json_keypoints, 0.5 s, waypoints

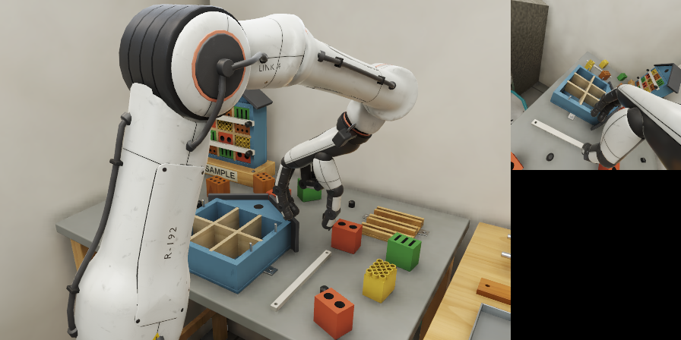R 533 142 954, -1 -4 -100, -12 99 -4, 64, tips 21 23 176, 34 109 178, 9 109 178, -14 58 93, -31 56 83. Base. Camera -73 -354 1384, 63 67 -39, 73 -69 -2
{"arm": {"points": [534.8, 147.2, 1074.0, 538.0, 100.6, 955.8, 528.1, 184.1, 952.5], "thumb": [20.8, 23.4, 176.2], "index": [33.5, 108.8, 177.9], "middle": [9.0, 109.0, 177.7], "ring": [-14.4, 58.2, 92.5], "little": [-30.9, 56.3, 83.5]}, "base": [0.0, 0.0, 0.000]}

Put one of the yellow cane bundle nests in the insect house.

{"arm": {"points": [573.6, 15.1, 1047.5, 577.5, -40.6, 933.3, 569.9, 42.4, 923.4], "thumb": [20.9, 23.5, 176.2], "index": [33.7, 108.6, 177.7], "middle": [8.6, 109.7, 177.7], "ring": [-14.4, 57.1, 93.8], "little": [-29.9, 55.4, 83.9]}, "base": [-0.2, -0.1, 0.000]}
